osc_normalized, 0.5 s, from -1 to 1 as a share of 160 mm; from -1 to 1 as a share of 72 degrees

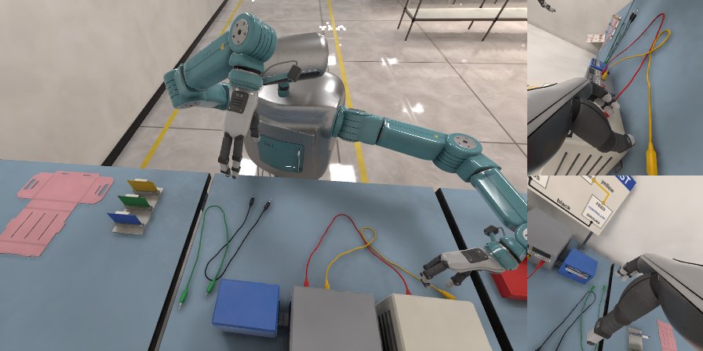R 494 45 1189, 0 0 -100, 100 0 0, 96, tips 15 -12 123, 21 106 124, 4 106 125. L 468 566 883, 39 -8 -92, -30 93 -21, 51, tips 16 -13 124, 21 -79 125, 5 -79 125. Base. Camera 810 245 1556, -57 -29 -77, -41 91 -4

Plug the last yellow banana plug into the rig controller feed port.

[0.000, 0.000, 0.000, 0.000, 0.000, 0.000, -1.00, 0.000, 0.000, 0.000, 0.000, 0.000, 0.000, 0.000, 0.000, 0.000, -0.003, 0.171, 0.107, 0.019, 0.176, 0.474, -0.04, 0.000, 0.000, 0.000, 0.000, 0.000, 0.000, 0.000, 0.000, 0.000, 0.000, 0.000, 0.000]
